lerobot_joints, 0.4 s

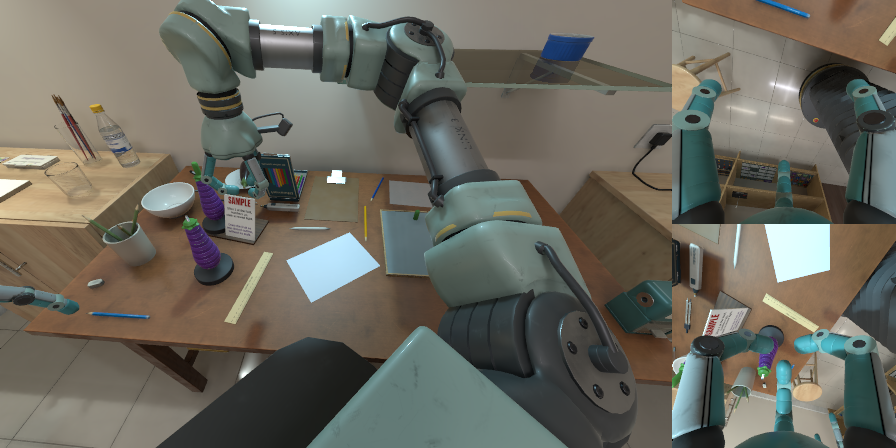R joints 116 36 -100 95 -107 115 72, 501 -187 259, 1 0 -100, -62 79 -1, 26, tips 0 -21 133, 18 11 133, -18 10 133. L joints 108 41 -94 104 -114 116 -66, 479 200 210, 0 0 -100, 0 -100 0, 142, tips 0 82 147, 71 -41 147, -71 -41 147. Torso joints 255. Base. Head -41 43. Camera 88 -54 546, 55 -48 -69, -66 -75 0
{"right_j1.pos": 116.5, "right_j2.pos": 35.8, "right_j3.pos": -99.7, "right_j4.pos": 94.9, "right_j5.pos": -107.2, "right_j6.pos": 115.2, "right_j7.pos": 71.7, "right_grip.pos": 18, "right_thumb_x.pos": 0.0, "right_thumb_y.pos": -21.4, "right_thumb_z.pos": 132.7, "right_index_x.pos": 18.3, "right_index_y.pos": 10.6, "right_index_z.pos": 132.7, "right_middle_x.pos": -17.9, "right_middle_y.pos": 10.4, "right_middle_z.pos": 132.8, "left_j1.pos": 108.1, "left_j2.pos": 40.9, "left_j3.pos": -94.0, "left_j4.pos": 103.5, "left_j5.pos": -113.6, "left_j6.pos": 115.7, "left_j7.pos": -65.7, "left_grip.pos": 100, "left_thumb_x.pos": 0.0, "left_thumb_y.pos": 82.0, "left_thumb_z.pos": 146.6, "left_index_x.pos": 71.1, "left_index_y.pos": -41.0, "left_index_z.pos": 146.5, "left_middle_x.pos": -71.1, "left_middle_y.pos": -41.0, "left_middle_z.pos": 146.5, "t1.pos": 255.2, "forward.pos": 0.0, "left.pos": 0.0, "turn_left.pos": 0.0, "pan.pos": -41.2, "tilt.pos": 43.0}

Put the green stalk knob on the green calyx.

{"right_j1.pos": 120.7, "right_j2.pos": 52.8, "right_j3.pos": -103.2, "right_j4.pos": 110.5, "right_j5.pos": -107.6, "right_j6.pos": 115.8, "right_j7.pos": 53.6, "right_grip.pos": 19, "right_thumb_x.pos": 0.0, "right_thumb_y.pos": -21.8, "right_thumb_z.pos": 133.1, "right_index_x.pos": 18.6, "right_index_y.pos": 10.7, "right_index_z.pos": 132.8, "right_middle_x.pos": -18.2, "right_middle_y.pos": 10.6, "right_middle_z.pos": 132.9, "left_j1.pos": 108.1, "left_j2.pos": 40.8, "left_j3.pos": -94.1, "left_j4.pos": 103.4, "left_j5.pos": -113.6, "left_j6.pos": 115.7, "left_j7.pos": -65.8, "left_grip.pos": 100, "left_thumb_x.pos": 0.0, "left_thumb_y.pos": 82.0, "left_thumb_z.pos": 146.6, "left_index_x.pos": 71.1, "left_index_y.pos": -41.0, "left_index_z.pos": 146.5, "left_middle_x.pos": -71.1, "left_middle_y.pos": -41.1, "left_middle_z.pos": 146.5, "t1.pos": 255.2, "forward.pos": 0.0, "left.pos": 0.1, "turn_left.pos": 0.0, "pan.pos": -41.2, "tilt.pos": 43.0}
